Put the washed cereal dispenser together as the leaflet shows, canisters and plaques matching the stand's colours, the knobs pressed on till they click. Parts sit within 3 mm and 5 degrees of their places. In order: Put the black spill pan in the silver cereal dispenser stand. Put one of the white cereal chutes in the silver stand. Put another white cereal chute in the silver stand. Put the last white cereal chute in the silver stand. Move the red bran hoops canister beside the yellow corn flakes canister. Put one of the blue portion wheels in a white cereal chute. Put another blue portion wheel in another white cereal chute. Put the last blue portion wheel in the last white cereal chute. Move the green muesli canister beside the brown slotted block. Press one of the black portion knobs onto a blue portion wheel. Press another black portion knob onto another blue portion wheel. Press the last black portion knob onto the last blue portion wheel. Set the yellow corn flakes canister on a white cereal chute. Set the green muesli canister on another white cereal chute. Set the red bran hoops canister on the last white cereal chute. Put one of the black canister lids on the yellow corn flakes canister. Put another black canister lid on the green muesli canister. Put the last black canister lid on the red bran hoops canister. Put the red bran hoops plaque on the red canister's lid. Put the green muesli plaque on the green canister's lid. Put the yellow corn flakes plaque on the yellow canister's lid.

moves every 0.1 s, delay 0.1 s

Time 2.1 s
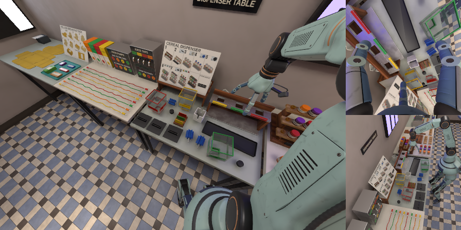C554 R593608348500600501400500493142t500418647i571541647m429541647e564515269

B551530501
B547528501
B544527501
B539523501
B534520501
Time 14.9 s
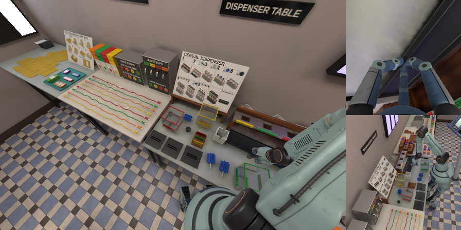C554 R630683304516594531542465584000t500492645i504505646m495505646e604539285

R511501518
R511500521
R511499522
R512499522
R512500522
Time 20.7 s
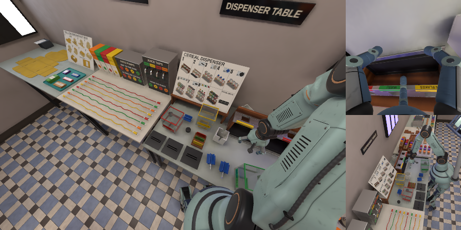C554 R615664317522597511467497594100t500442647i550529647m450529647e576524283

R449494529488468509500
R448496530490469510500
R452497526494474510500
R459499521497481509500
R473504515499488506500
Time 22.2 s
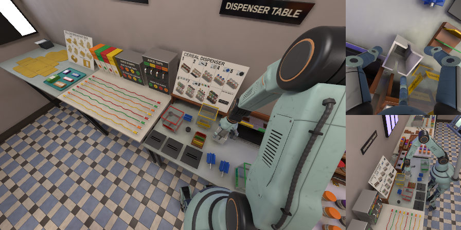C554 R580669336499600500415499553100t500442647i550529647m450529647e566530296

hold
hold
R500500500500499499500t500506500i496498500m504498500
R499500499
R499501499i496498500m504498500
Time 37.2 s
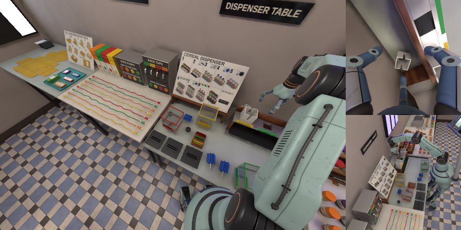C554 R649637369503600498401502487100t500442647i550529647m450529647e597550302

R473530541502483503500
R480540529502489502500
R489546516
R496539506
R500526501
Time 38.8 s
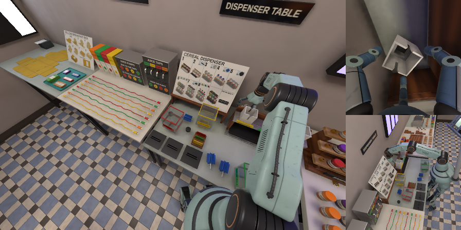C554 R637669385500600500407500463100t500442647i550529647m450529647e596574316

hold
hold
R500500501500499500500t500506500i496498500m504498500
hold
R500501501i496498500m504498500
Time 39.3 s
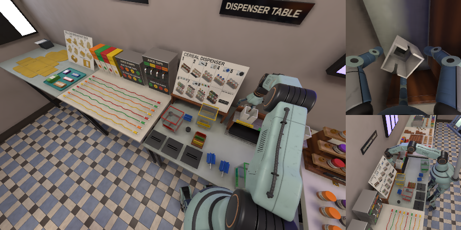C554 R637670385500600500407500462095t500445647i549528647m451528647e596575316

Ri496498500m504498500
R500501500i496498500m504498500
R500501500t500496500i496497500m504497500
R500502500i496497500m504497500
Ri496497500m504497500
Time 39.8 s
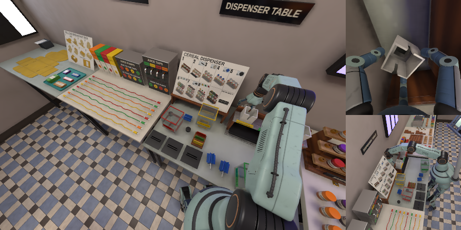C554 R637670385500600500407500462086t500446647i543525647m457525647e596575316

Ri496498500m504498500
Rt500504500
Rt500509500i491496499m509496499
Rt500513499i485492497m515492497
Rt500513499i482491496m518491496
R500494500t500509499
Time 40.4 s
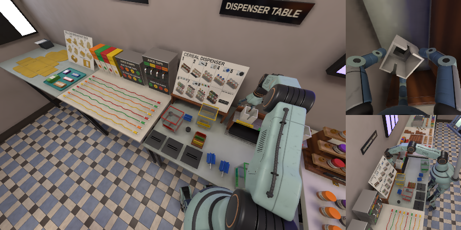C554 R637671385500600500407500462078t500452646i541521647m459521647e596575316

R500486499
R500472499500502500500
R500458499500504500500
R500446498500509500500
R501439495500515500500
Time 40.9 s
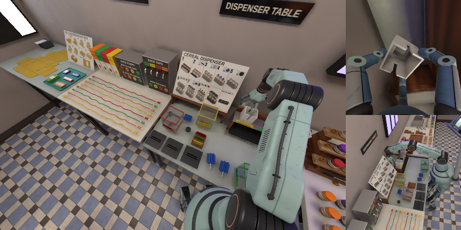C554 R637659385501600500406501465076t500452646i540521646m460521646e595569314

R502436490500518500500
R503439485500519501500
R506443475500520501500
R508449464499521500500
R510463453499521500500
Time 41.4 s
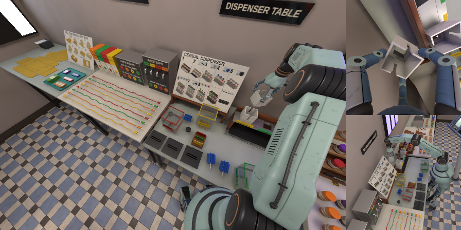C554 R639626377500600501400500498076t500452646i540521646m460521646e592550305

R511478445499520500500
R513497442499520500500i482494497m518494497
R512514443499519501500
R509531457500515501500
R506542472500511500500
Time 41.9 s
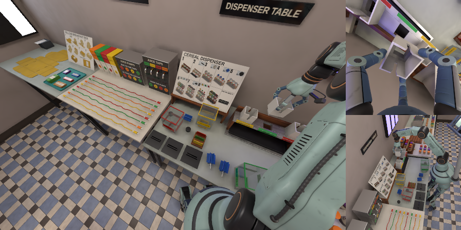C554 R645618349500600500407500536076t500452646i540521646m460521646e589531287

R503537487499506500500
R501526495499503500500
R500513499
R499503500
hold
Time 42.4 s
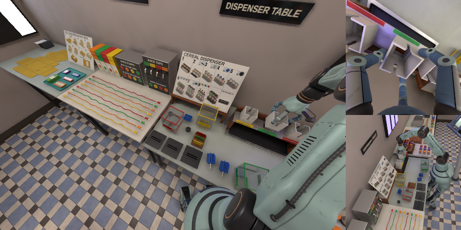C554 R647634340499600500412499547076t500453646i540521646m460521646e592532287

hold
R501501504500499499500
R502502507501498499500
R501501505
R500501502
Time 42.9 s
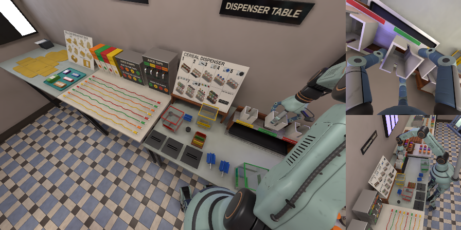C554 R647635342500600501411500545076t500453646i540521646m460521646e592533287

R500504500
R500509500
R500512500
R500512500
R500512500i481495496m519495496
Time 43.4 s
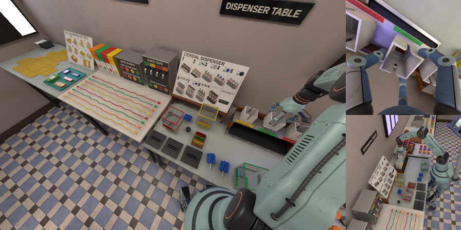C554 R647638342500600501411500545076t500453646i540521646m460521646e593534288

R500510500
R500506501
hold
hold
R500500500t500506500i486495498m514496498
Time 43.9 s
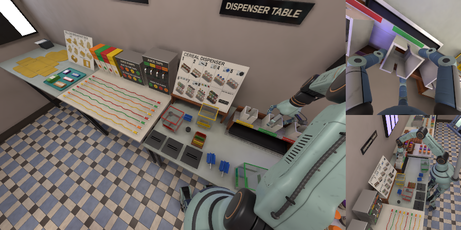C554 R647642343500600501411500545077t500453647i540522646m460522647e594536290

R500499500t500502500i495498500m505498500
Rt500499500i501501500m499501500
Rt500497500i503502500m498502500
Rt500495500i504503500m496503500
Rt500492500i507505500m493505500
R500499500t500497500i503503500m496503500
R500493500t500488500i511507500m489508500
R499485500t500478500i519512500m480512500
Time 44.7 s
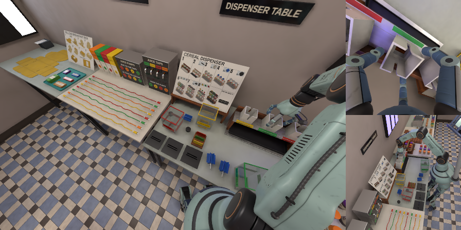C554 R647642343500600501411500545092t500445647i547526647m453526647e594535289

R491480501t500476500i521513500m479513500
R481479502500499500500
R463483504500495500500
R447491505499492500500t500498500
R439497506499487500500
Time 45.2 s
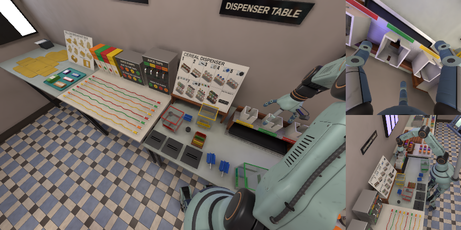C554 R638633344501600501409500542142t500419647i570540647m430540647e586529286

R437500506500482501500
R436501506500480501500
R437501506500479501500
R436502506500477501500
R437503506499477501500
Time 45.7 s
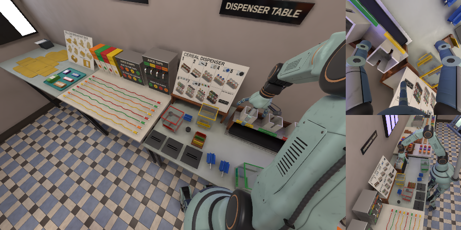C554 R603632347501600501401501510142t500418647i570540647m430541647e569521282

R435503506499477501500
R435503507500477501500
R436502507500477501500
R436503506500477501500
R436504507500478501500
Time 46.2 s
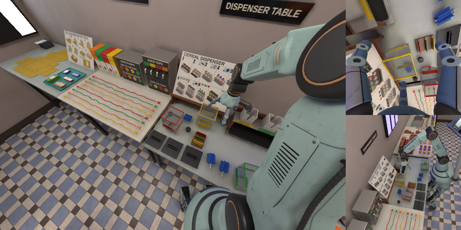C554 R568634350501600500406501467142t500418647i570540647m430541647e557519281

R437504507500478501500
R437504507500478501500
R437504507500478501500
R437505507500479501500
R436507507500481501500
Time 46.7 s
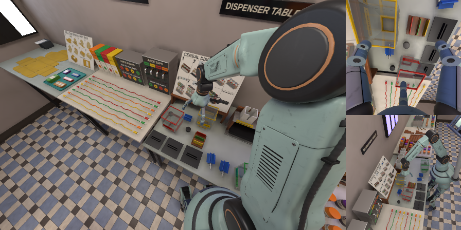C554 R533636354501600500428501431142t500418647i570540647m430541647e546521285

R441508507500487501500
R447509506500492501500
R462510504500496501500
R476510503500498501500
R489506502
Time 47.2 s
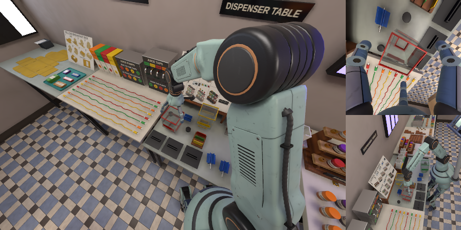C554 R503640356500600500446500416142t500418647i570540647m430541647e533528292

hold
hold
R501500500
hold
R500502500
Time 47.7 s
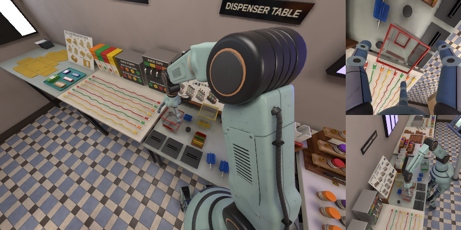C554 R500642357500600500446500416142t500418647i570540647m430541647e532530293

R499506499
R499511498
R499517498501499500500
R499519499
R500515500500500500500
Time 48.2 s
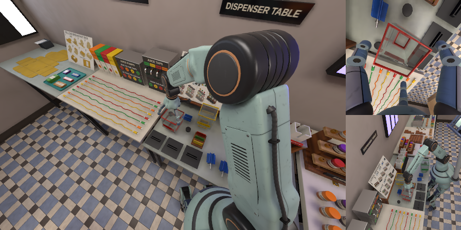C554 R499647356500600501447500415142t500418647i570540647m430541647e531531295

R500510500
hold
R500501500
hold
hold
Rt500505500i496498500m503498500
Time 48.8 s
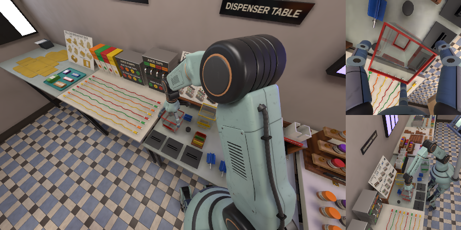C554 R499651356500600501447500415142t500419647i570540647m430540647e530533296

R500501499
Rt500504500i496498500m503498500
R499501500t500503500i496498500m503498500
Rt500503500i496498500
R500501500t500503500i497498500m503498500
R500501500t500503499i497498499m503499499
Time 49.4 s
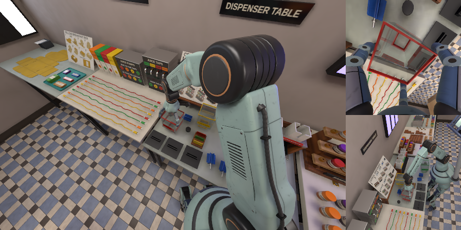C554 R499652356500600501447500415131t500426647i563536647m436537647e529533297

R500502500t500503500i496498500m503499500
Rt500503500i501500500m500500499
Rt500501501i496498501m503498501
Rt500505501i489494502m509495502
Rt500510502i483490502m516491503
R500499500t500511502i483491502m517491503
R500492500i484492502m516492502
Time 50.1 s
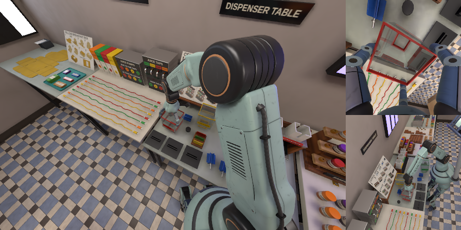C554 R499652356500600501447500415124t500429647i560534647m439534647e529534297

R500483500499500500500
R500471500
R501460500
R501448500
R504441500500501500500
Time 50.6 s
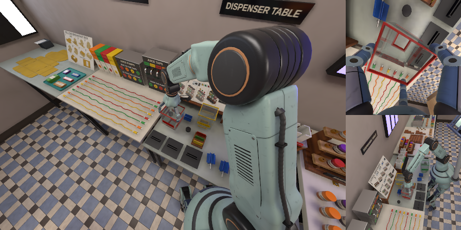C554 R499637356499600500447500415123t500430647i560534647m439534647e532529292

R515441497500503500500
R528448493500507500500
R542458490500516500500
R552470487499525499500
R557479486499531499500
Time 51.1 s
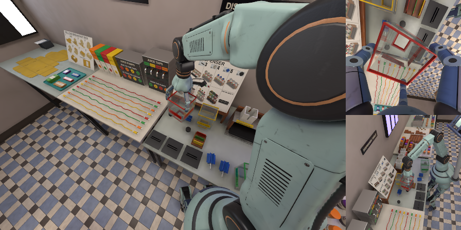C554 R514610353499600501432500427123t500430647i560534647m439534647e541518277

R560483485500535499500
R561483485500537499500
R561483485499537499500
R562483485499537499500
R562485485499537499500
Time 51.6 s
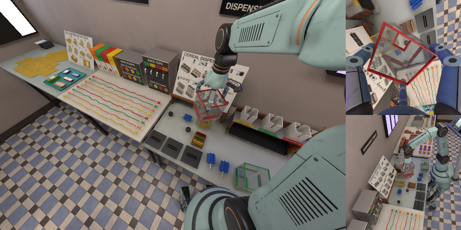C554 R547600344499600500401499485123t500430647i560534647m439534647e551511263

R560494485499535499500
R556506486499533499500
R541529490500526498500
R524551495500518498500
R510562498499509499500
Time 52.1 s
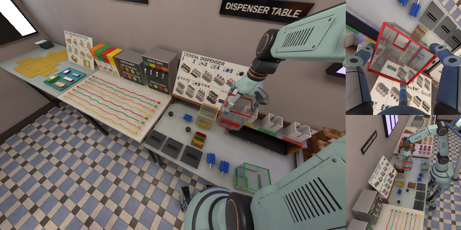C554 R575606338499600500409499542123t500430647i560534647m439534647e554510259

R502564499
R500561499
R500554499
R500539499
R499524499
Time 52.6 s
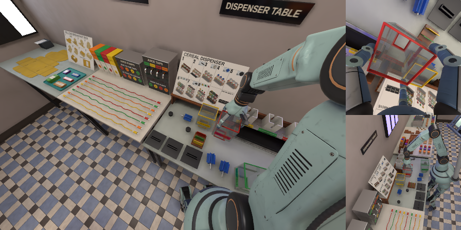C554 R576638337500600499411500546123t500430647i560534647m439534647e559516274

R499510500
R500502500
hold
hold
hold
R499500500501500499500
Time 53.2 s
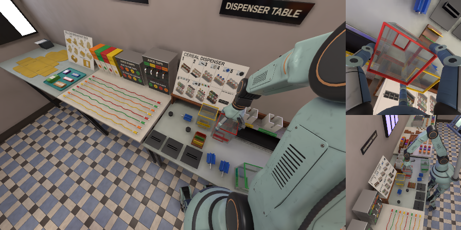C554 R576642337500600499411500546123t500430647i560534647m439534647e560518278

R499502500
R500506500
R501511500
R500515500
R500517500
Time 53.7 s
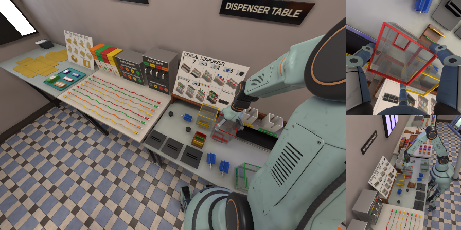C554 R576646337501600500411500546123t500430647i560534647m439534647e560519280

R500515500
R500512500
R500507500
hold
Rt499510501i483493502m516492502
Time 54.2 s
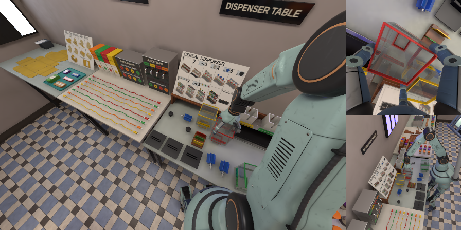C554 R576652337501600500411501546123t500430647i560534647m439534647e561522285

hold
R500500500t499507501i487495502m512494502
Rt500502501i496498501m504498501
R500499500t500499500i501500500m499501500
Rt500497500i503501500m497502500
Rt500495500i504502500m496502500
Rt500492500i508505500m494504500
R500498500t500495500i505504500m496503500
R500492500
R500485500t500500499
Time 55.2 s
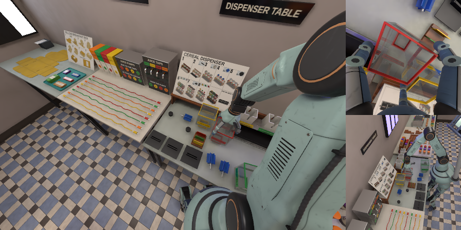C554 R576652337501600500411501546142t500421647i569539647m431539647e561521285

R500481500
R500482500
R500489500
hold
hold
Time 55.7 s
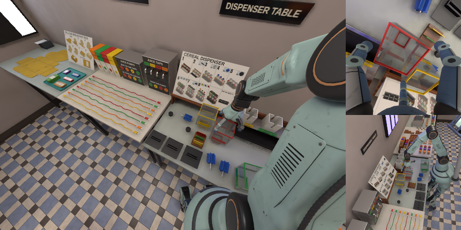C554 R576644337501600500411500546142t500421646i569540647m431539647e560518279

hold
R498499502t500512500i490494500m509495499
R495497505
R491496507500501500500t500510500i491495500m509495499
R487495509500503500500t500506500i491495500m510495500
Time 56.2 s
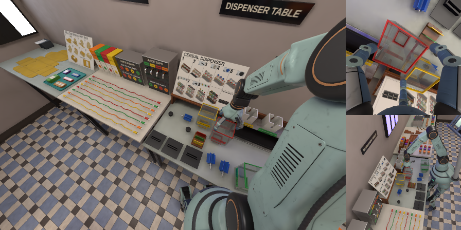C554 R575643339501600500411501547121t500432647i559534647m440534647e559518279

R482493513500506501500t500505500i490494500m511494500
R479491516501509502500t500505500i491495500m511494500
R477491518502514502500t500506500i490495500m510494500
R475491518502518502500t500507500i490494500m510494500
R473492519502520503500t500508500i490494500m510494500
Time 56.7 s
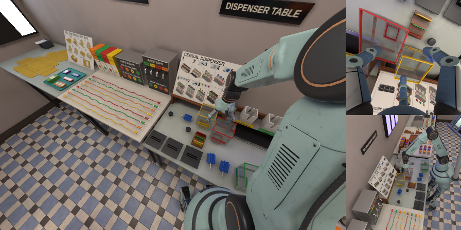C554 R564638347499600502422498562093t500441647i546527647m455526647e557518280

R473494519503521503500t500508500i490494500m510494500
R474495519503522503500t500509500i490494500m510494500
R475497519503521502500t500508500i489494500m510494500
R475500518504520502500t500512500i489494500m511494500
R476501518504520502500t500512500i489493500m511494500
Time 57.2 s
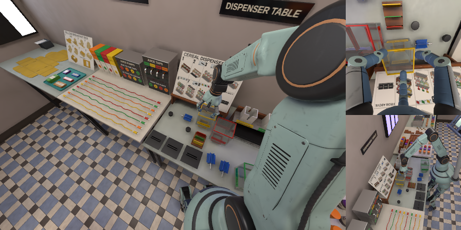C554 R549636357496600508452491587061t500454647i530518647m470517647e553520283

R477504516503519502500t500512500i489493500m511494500
R478507516503518501500t500512500i495497500m505497500
R480511514504518501500t500512500i494497500m505497500
R482514513504518501500t500513500
R484515511503517500500t500502499i494497498m505497498
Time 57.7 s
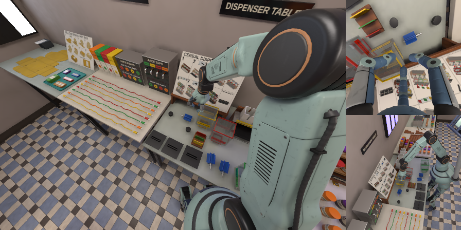C554 R537639366498599515486485598030t500474647i519511647m481511647e548523288

R486517510503516500500t500505498i491494496m510494496
R488518509503515500500t500503499i497498499m502499499
R489519507503515500500t500507498i495497497m505497498
R491521505503515500500t500509497i492496496m507496496
R494522504503515500500t500500501i505503502m496502502
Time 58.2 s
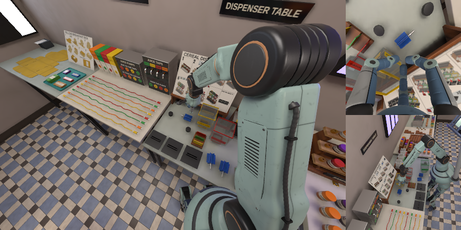C554 R530649371504598520516480597012t500483645i511506644m489507644e543529295

R495522504503515499500
R495523503503513499500
R497525502502511500500t500498501
R498526501502510500500
R499523501502507499500
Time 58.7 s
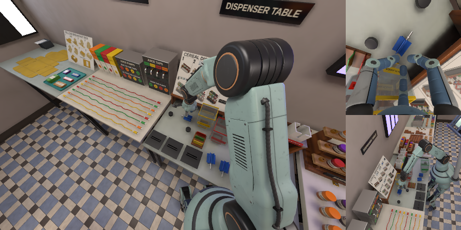C554 R528663373510597522539476589021t500481646i516509647m484509646e538536303

R499519500
R499514500500502500500
R500509500
R500504500
hold
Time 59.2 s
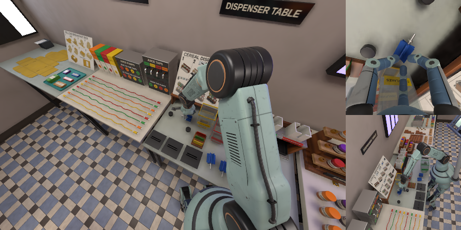C554 R527671373512597523544474586021t500481646i516510647m484509646e536542307

R500500500
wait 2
R501508501
R503517503
R503520504
R502519504
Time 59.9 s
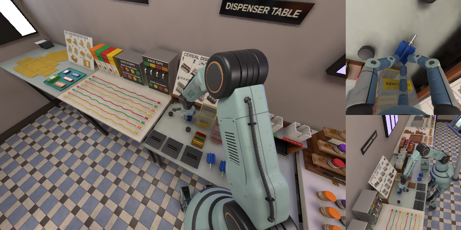C554 R528674374512597523544474586021t500481646i516510647m484509646e536545309

R501511503
R501503501
hold
hold
R499501500501500500500t500504500i496497500m504498500
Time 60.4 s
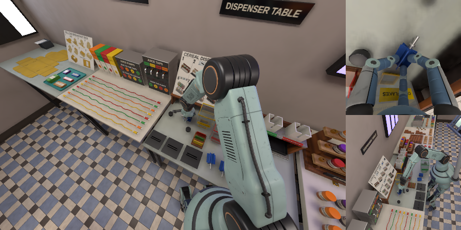C554 R529680375512597523544474586021t500481646i516510647m484509646e536548312

hold
R500501500t500505500i495497500m504498500
R500501500t500505500i495498500m504498500
R500502500t500504500i495498500m504498500
Rt500505500i495497500m504497500
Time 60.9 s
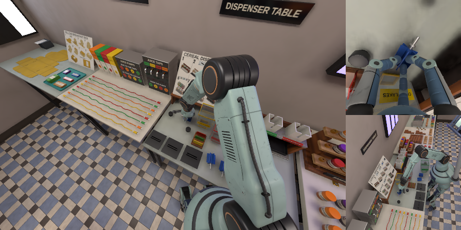C554 R529680375512596524544474586011t500487646i511506647m488507647e536549312

Rt500499500i495497500m505497500
Rt500499500i495496500m505497500
Ri495496499m506496499
Rt500514493i484490488m515491489
R500499500t500526484i471483473m528483474
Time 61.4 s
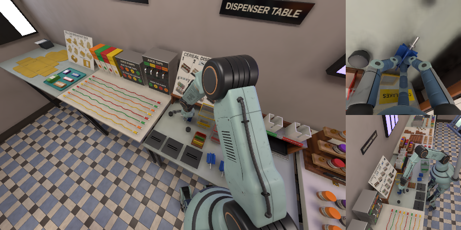C554 R529680375512596524544474586004t500487647i507505648m493505648e535549312

R500493500t500534476i464479460m535479461
R500485500499500500500m534480463
R500472500499499500500t500530478i465479462
R500460500499497500500
R500448500499492501500
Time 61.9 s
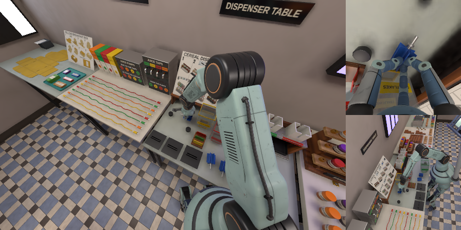C554 R529673375512597523543474586000t500491645i504504646m495504646e536544309

R501441501498486501500
R502437501496480501500
R505439500495477501500
R516442498495475501500
R529450495495475500500
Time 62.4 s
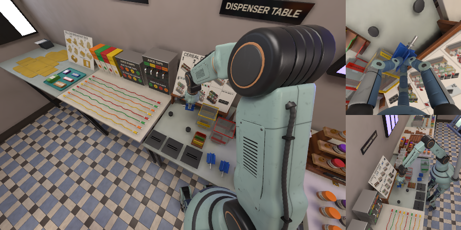C554 R529642375504598521516479596000t500491645i504504646m495504646e543528294

R543466492496475500500
R554481490496475500500
R560491490495475499500
R562494489495474498500
R563495488496473497500
